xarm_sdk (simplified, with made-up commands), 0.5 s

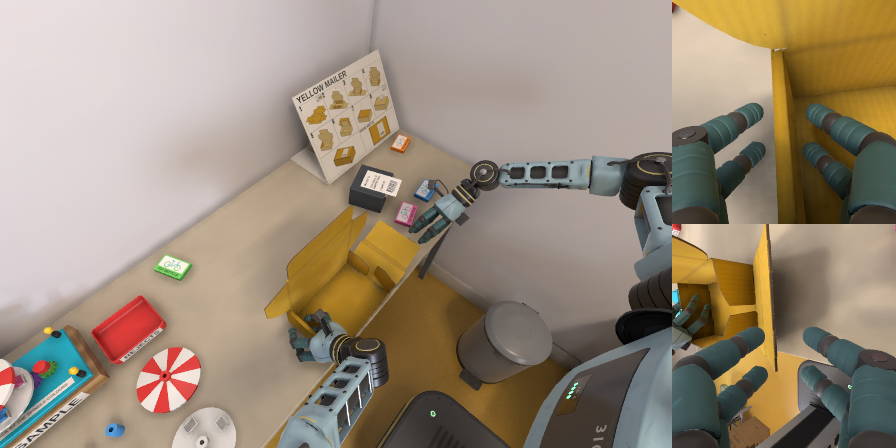R 479 -297 871, 26 68 -69, -2 -71 -70, 29, tips 19 -22 131, 19 23 131, -19 23 131, -19 -22 131. L 540 93 821, 76 5 -65, -5 -99 -14, 32, tips 19 24 131, 19 -24 131, -19 -24 131, -19 25 131. Base. Camera 331 249 1595, 38 -46 -80, -75 -66 3
right.set_servo_cartesian([478.9, -297.1, 871.0, -134.4, -10.0, -11.3])
right.set_gripper_position(220)
right.move_thumb(19.0, -22.4, 130.8)
right.move_index(18.6, 22.7, 131.0)
right.move_middle(-18.6, 22.6, 131.0)
right.move_ring(-18.6, -22.2, 130.8)
left.set_servo_cartesian([539.6, 93.3, 820.6, -167.4, -48.6, -12.6])
left.set_gripper_position(245)
left.move_thumb(18.7, 24.5, 130.7)
left.move_index(18.6, -23.9, 130.8)
left.move_middle(-18.6, -23.9, 130.9)
left.move_ring(-18.6, 24.7, 131.0)
base.move(0.0, 0.0, 0.0)

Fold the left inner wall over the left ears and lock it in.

right.set_servo_cartesian([481.2, -298.2, 869.3, -134.4, -9.8, -11.2])
right.set_gripper_position(215)
right.move_thumb(19.1, -22.8, 131.5)
right.move_index(18.6, 22.0, 130.7)
right.move_middle(-18.6, 22.1, 131.0)
right.move_ring(-18.6, -22.3, 130.7)
left.set_servo_cartesian([541.8, 92.3, 819.2, -167.3, -48.7, -12.7])
left.set_gripper_position(249)
left.move_thumb(18.7, 24.4, 130.8)
left.move_index(18.6, -24.9, 130.8)
left.move_middle(-18.6, -24.9, 130.9)
left.move_ring(-18.6, 24.6, 131.0)
base.move(0.0, -0.1, 0.0)
